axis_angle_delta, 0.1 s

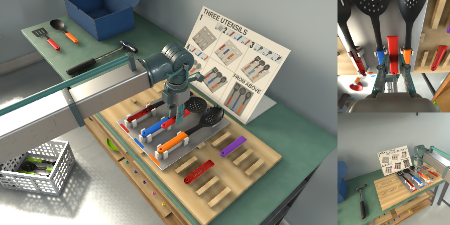R 856 -120 109, 0 0 -100, 1 -100 0, 22. Base. Camera 433 -600 776, 44 54 -71, 77 -63 0

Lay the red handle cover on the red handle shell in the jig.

position: -2.8 6.8 0.0; rotation: 0.92 0.38 0.05 0.3; gripper: 0.0
base: 0.0 0.0 0.0
